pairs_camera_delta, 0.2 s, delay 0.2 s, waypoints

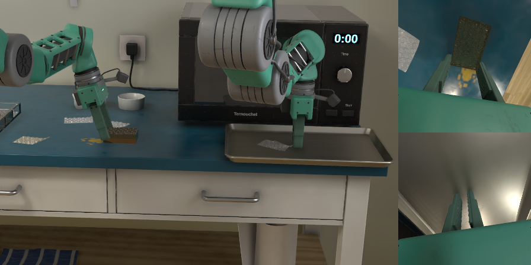R 241 37 1638, -2 95 30, -2 30 -95, 14. L -231 5 1673, 27 92 28, -3 30 -95, 53. Camera 1425, 2 -95 -30

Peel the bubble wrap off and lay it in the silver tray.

R: position x=-12 y=-13 z=-7 rotation rx=+0.3 ry=-0.3 rz=-0.2 | L: position x=+0 y=-1 z=+0 rotation rx=-0.1 ry=-0.1 rz=+0.1 grip=+15
